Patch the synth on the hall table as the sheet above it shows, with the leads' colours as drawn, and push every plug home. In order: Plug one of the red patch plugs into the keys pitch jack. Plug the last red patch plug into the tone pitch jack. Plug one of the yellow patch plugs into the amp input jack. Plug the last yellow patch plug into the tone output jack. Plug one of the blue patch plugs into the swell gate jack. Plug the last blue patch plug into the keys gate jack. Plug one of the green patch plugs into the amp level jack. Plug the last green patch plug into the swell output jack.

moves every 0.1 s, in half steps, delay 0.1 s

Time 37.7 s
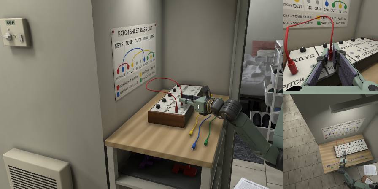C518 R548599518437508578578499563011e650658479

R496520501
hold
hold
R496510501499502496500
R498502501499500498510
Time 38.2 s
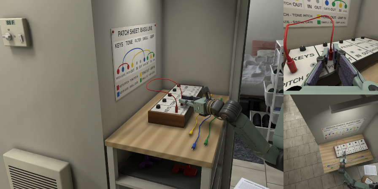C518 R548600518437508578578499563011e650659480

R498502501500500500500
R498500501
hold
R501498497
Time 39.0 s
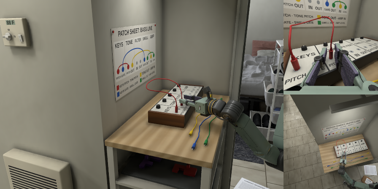C518 R550599515438509578578499563021e650659478

R521478509459512460500e414416407
R526476518452512454500e402390405
R533472524449510453500e402364405
R539472528450504455520e410356424
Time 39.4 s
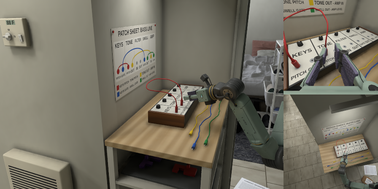C518 R555594516451544575582494557021e635642460

R549470543448496456500
R558470559451486457500
R565474573457474461500e420334488
R569478582465464466500e439320492
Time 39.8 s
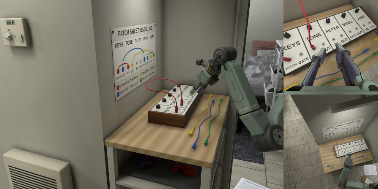C518 R563589523467577555579490561029e615612450

R572484590474454474500e457314500
R570492595486444480500e468318523
R566500596492438486500e478328541
R561508594496434489500e478348565
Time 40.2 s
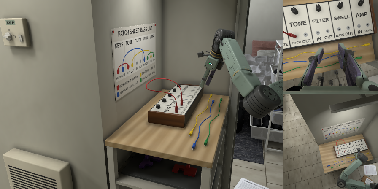C518 R577585540475593526556492582041e605573451

R556512592499430492500
R548516582502430493500
R541522576501430491500e465450606
R533524568500430489500e469466607
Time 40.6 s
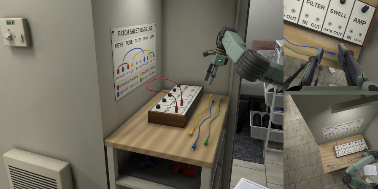C518 R591587561473596508504493600041e599547468

R529528564499430487500e476474598
R525530557501430487500e484480584
R519532548504432483500
R513534544509432479500
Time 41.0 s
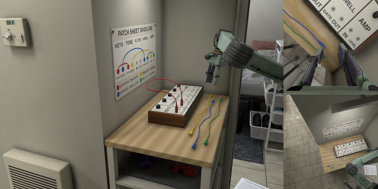C518 R597593574480598494456496590041e594540489

R508534536515436479500
R504536531520436479500
R498532522521446483500
R496526517520458486500
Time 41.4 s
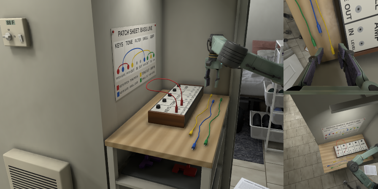C518 R599600582497600497419499559041e592543494

R497516508516474492500
hold
hold
hold
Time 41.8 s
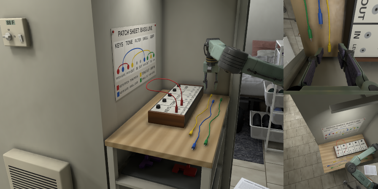C518 R598604584504600508408500540041e591547489

R500502500500500500480
R502516499
R506532500500502500500
R506540500e493524503
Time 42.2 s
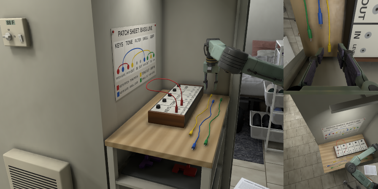C518 R598605584504600508408500540035e591548489

R506540500
R504538500
R503532501
R501522502
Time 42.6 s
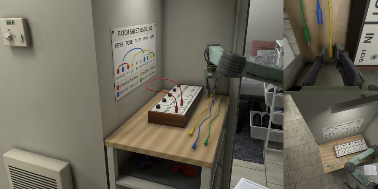C518 R600613584504600508409500541021e590552489

R501514502
hold
R500504500
hold
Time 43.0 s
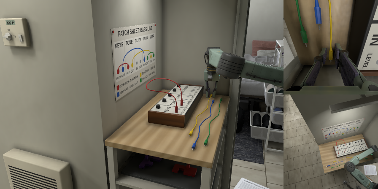C518 R600616585503600508409500541021e589553490

R500504500500500500479
hold
hold
R502504499499500498500
hold
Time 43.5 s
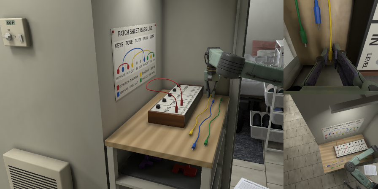C518 R600616585503600508409499541012e589553490

hold
hold
hold
hold
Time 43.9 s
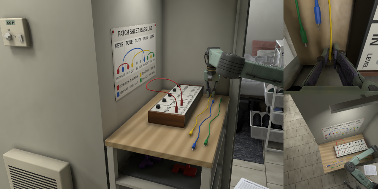C518 R600616585503600508409499541011e589553490

hold
R499486498
R500466494499504498500
R500446485500522500500
R504436477498544501500
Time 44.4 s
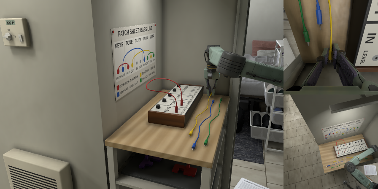C518 R600612584504600508410500544011e590552489

R504434473495562504500
R499438470492568507500e504490499
R493444471489570511500
R490452474489572515500
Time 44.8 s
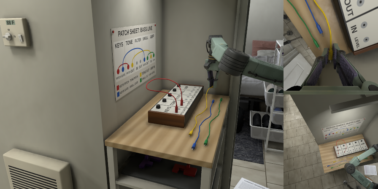C518 R600600579503600504433499574011e591549487

R487458477488570520500
R483462479492568524500
R479466480496568527500
R480470482499568530500
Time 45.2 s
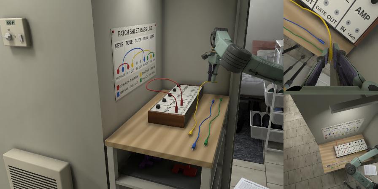C518 R597590573487599499483499599011e593546486

R479476485502568532500e507516458
R476478488507566534500e507530448
R473482491511564534500
R474484493518562534500
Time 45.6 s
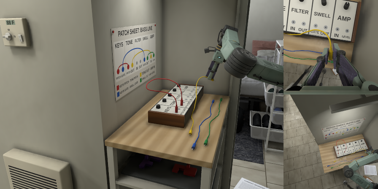C518 R592584570467593513531498595011e594548478

R473490498524560534500
R472494500528558534500
R470500505535556535500
R469506510542554535500
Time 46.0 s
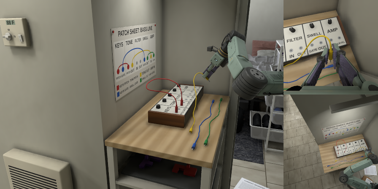C518 R586582570458579545569496573011e598564462

R467514515548548535500
R468522521554538533500
R467532530557524536500e594698489
R467540537560512537500e605688516
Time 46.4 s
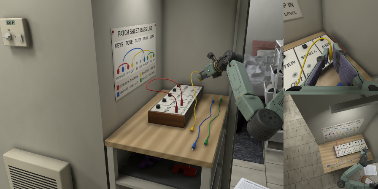C518 R579586574461546580589494546011e611601449

R475538536549500530500e596660537
R482534531537494522500
R492522518520494512500
R497510508
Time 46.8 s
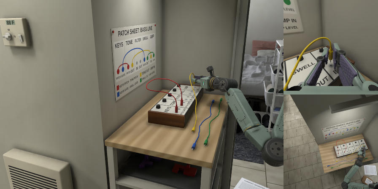C518 R575593580456510589589498545011e630635455

hold
hold
hold
hold
R504510500
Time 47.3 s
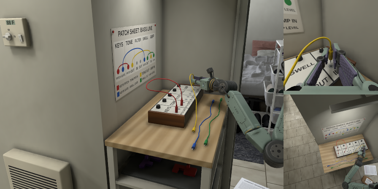C518 R574593581455509589589498545011e632638457

R506516500498500501500
R504516500
R502512499
R499512498
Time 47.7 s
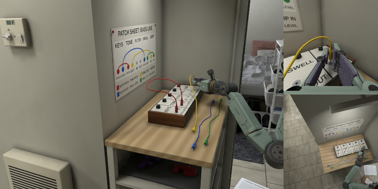C518 R575596581455509589589499545011e634639457

R500510500
R500510500
R500510500
R500512500
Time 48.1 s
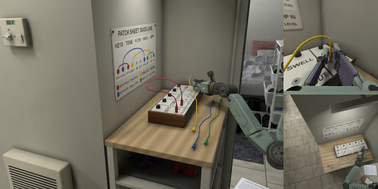C518 R575598581455509589589499545011e636640457

R499518503
R497522503496500495500
R497522503
R497524503494500496500
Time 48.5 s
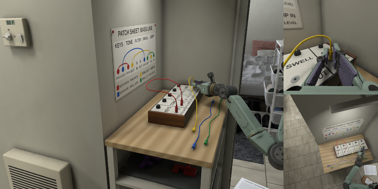C518 R575599581455508589589499545011e638641457

R497528503
hold
R497522503
hold
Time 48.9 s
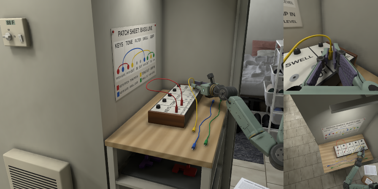C518 R575600581455508589589499545011e639642457

hold
R497512503497502497500
R498504501497500499510
R498504501497500499500
R498502501
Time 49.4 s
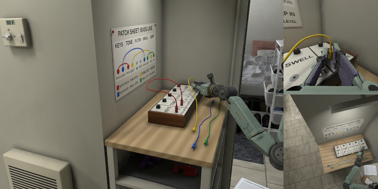C518 R575601581455508589589499545013e638641457

R500498500
R500498500500500500500
Re508518516
Re519538538
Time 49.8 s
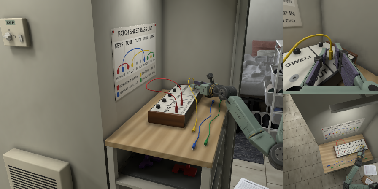C518 R575601581455509589589499545021e638641457

Re524548551
Re526548556
Re525546559
Re527544563
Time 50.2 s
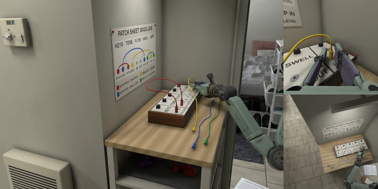C518 R575601581455509589589499545021e642650466

R502500499e526538561
R508494488e525524537
R517486472e513500490
R525466466487504494500e453456441
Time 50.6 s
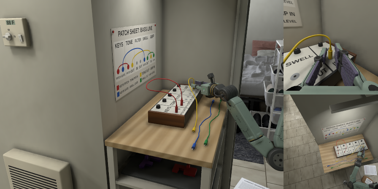C518 R576600579455509589589498545021e648657477

R536444477471510486500e379402417
R539426478456516481500e332356429
R539416463447520480500e329334460
R530422441444526483500e365330469
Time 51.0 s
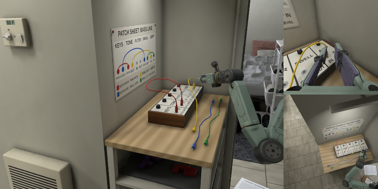C518 R583588573464534587592499538021e627639463

R519436424442530489520e409334465
R504460417448530493500
R495480422458526497500
R491494445473518498500
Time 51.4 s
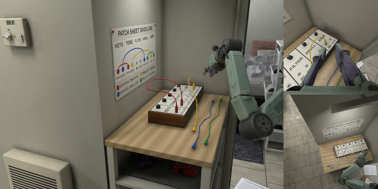C518 R587577560482564575598503521026e607607457

R492500475
R496504495497502499500
R497504499
hold
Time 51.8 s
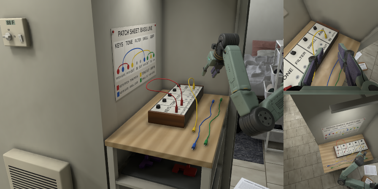C518 R586576553488573568599505513041e606600454

B500500507
B500500522
B500500540
B500500552
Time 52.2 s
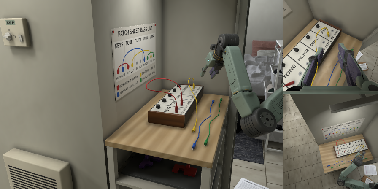C518 R583576550486573567599505515041e606600452

B500500556
B500500548
B500500536
B500500517
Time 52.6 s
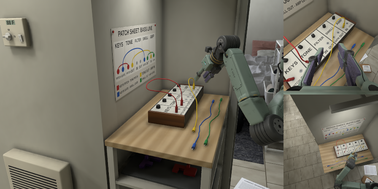C518 R570576529476573564595504531041e609600437

hold
hold
hold
hold
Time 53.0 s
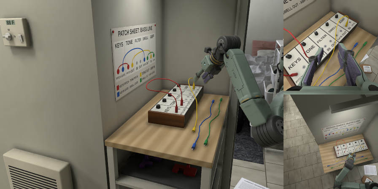C518 R569576527475573564594504533041e609600435

hold
R496504468487510498500e508476486
R490510433473520497500e522440466
R483524401459530497500e547406443
R478542384451536498500e564386438
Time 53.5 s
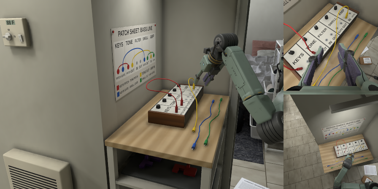C518 R568577521479578559596506526041e611595431

R473556381450540503500
R470568385448542505500e563386465
R465580403445542510500e557374476
R464582413446538514500e537410490
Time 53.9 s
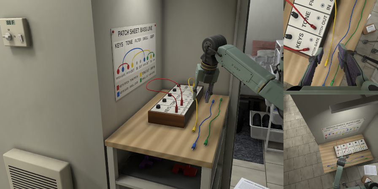C518 R562590494492596528599511491041e623575421

R469572436454534514500
R477554461464524512500
R489528484479512510500
hold
